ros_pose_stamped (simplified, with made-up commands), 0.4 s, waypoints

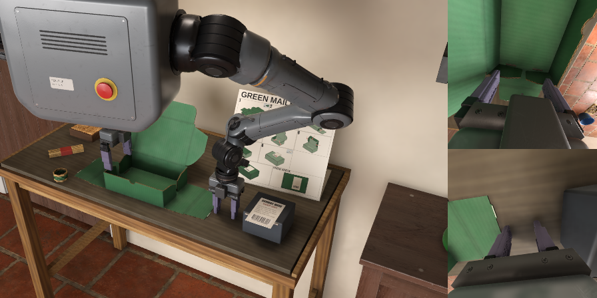R 249 -223 27, 0 0 -100, -21 -98 0, 48. L 346 168 90, 2 0 -100, -98 21 -2, 93. Base. Camera -844 -468 927, 83 19 -52, 24 -97 2
right_pose: {position: {x: 0.2488, y: -0.2232, z: 0.0270}, orientation: {x: 0.994, y: -0.106, z: 0.000, w: 0.001}}
right_gripper: {position: 0.0477}
left_pose: {position: {x: 0.3456, y: 0.1677, z: 0.0904}, orientation: {x: -0.627, y: 0.779, z: -0.006, w: 0.006}}
left_gripper: {position: 0.0926}
base: {forward: 0.0000, left: 0.0000, turn_left: 0.000}

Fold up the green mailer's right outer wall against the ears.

right_pose: {position: {x: 0.2512, y: -0.2081, z: 0.0250}, orientation: {x: 0.994, y: -0.107, z: 0.000, w: -0.002}}
right_gripper: {position: 0.0497}
left_pose: {position: {x: 0.3421, y: 0.1693, z: 0.0766}, orientation: {x: -0.624, y: 0.781, z: -0.002, w: 0.000}}
left_gripper: {position: 0.0940}
base: {forward: 0.0000, left: 0.0002, turn_left: 0.000}
